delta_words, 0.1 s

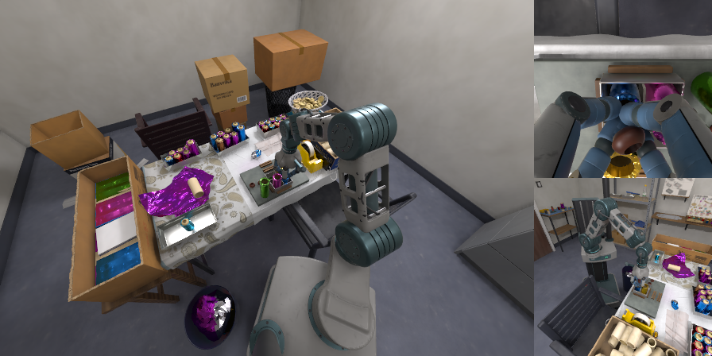R 89 661 502, 1 100 0, -96 1 27, 14, tips 0 -15 159, 8 0 156, 0 18 160, -8 0 155. Base. Head 19 54. Camera 765, 0 81 59, 100 0 0

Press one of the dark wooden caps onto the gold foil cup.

R up 11 tipaway 0 open 6t500498499i504500500m500503499r496500500 B500500500
